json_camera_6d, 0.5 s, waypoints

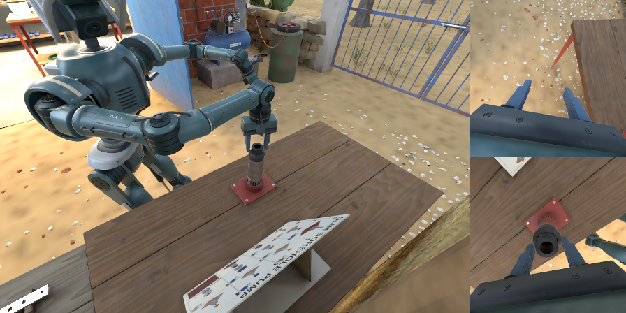R 79 -35 764, 0 74 68, -99 12 -12, 54. L 129 -353 1143, 50 55 67, 23 66 -71, 64. Base. Camera 725, -1 -73 -69
{"right": {"position": [0.079, -0.035, 0.764], "rotation": [0.171, 0.668, -0.725, -0.985, 0.117, -0.125], "gripper": 0.054}, "left": {"position": [0.129, -0.353, 1.143], "rotation": [0.834, -0.513, -0.202, 0.233, 0.660, -0.714], "gripper": 0.064}, "base": [0.000, 0.000, 0.000]}

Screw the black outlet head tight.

{"right": {"position": [0.069, -0.069, 0.724], "rotation": [0.429, 0.583, -0.690, -0.900, 0.340, -0.272], "gripper": 0.054}, "left": {"position": [0.129, -0.353, 1.143], "rotation": [0.834, -0.513, -0.202, 0.233, 0.660, -0.714], "gripper": 0.064}, "base": [0.000, 0.000, 0.000]}
